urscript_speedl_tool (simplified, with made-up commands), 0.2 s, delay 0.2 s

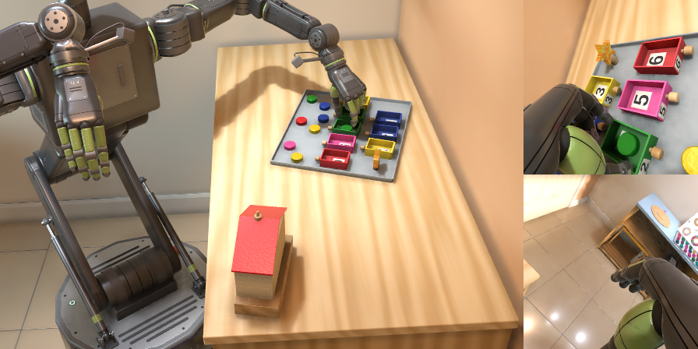R -313 639 915, 0 100 0, 28 0 -96, 96, tips 15 -12 123, 21 106 124, 4 106 125, -13 107 122, -28 104 102. L 188 946 1477, 7 100 1, -53 3 85, 32, tips 15 -14 124, 15 -79 125, 6 -44 70, -10 -40 62, -21 -39 57. Base. Camera 1000, -3 61 79, 100 4 0

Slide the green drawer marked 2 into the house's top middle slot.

right: speedl(in_tool([0.000, 0.000, 0.000, 0.00, 0.00, 0.00]), a=5)
right: rq_move(0)
right: set_thumb([0.000, 0.000, 0.000])
right: set_index([0.000, 0.000, 0.000])
right: set_middle([0.000, 0.000, 0.000])
right: set_ring([0.000, 0.000, 0.000])
right: set_little([0.000, 0.000, 0.000])
left: speedl(in_tool([0.020, 0.021, -0.007, 0.33, -0.63, 0.94]), a=5)
left: rq_move(157)
left: set_thumb([0.000, 0.000, 0.000])
left: set_index([0.000, 0.000, 0.000])
left: set_middle([0.000, 0.001, 0.006])
left: set_ring([0.000, -0.001, 0.006])
left: set_little([0.000, 0.000, 0.000])
set_base([0.000, 0.000, 0.00])
